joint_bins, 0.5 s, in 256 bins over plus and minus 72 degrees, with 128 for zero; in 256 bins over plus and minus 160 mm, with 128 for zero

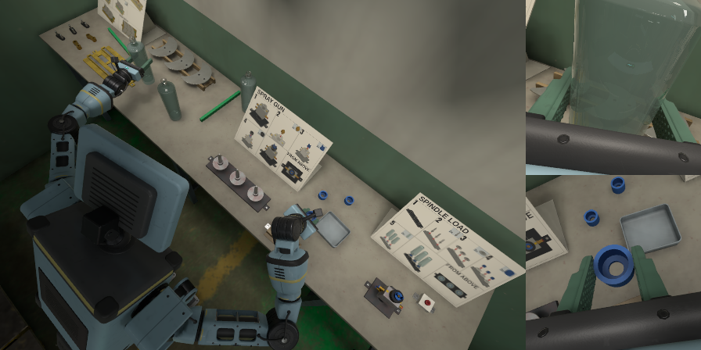R joints 107 56 -50 106 -127 92 49, 626 -366 238, 69 -14 -71, -20 -98 -1, 38. L joints 118 66 -101 49 -99 -12 18, 713 725 193, 97 26 -1, 26 -97 1, 73. Torso joints 337. Base. Camera 239 -385 1190, 37 24 -90, 67 -74 7

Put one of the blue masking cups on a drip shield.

136 105 122 133 127 139 136 66 128 128 128 128 128 128 128 145 127 128 128 128
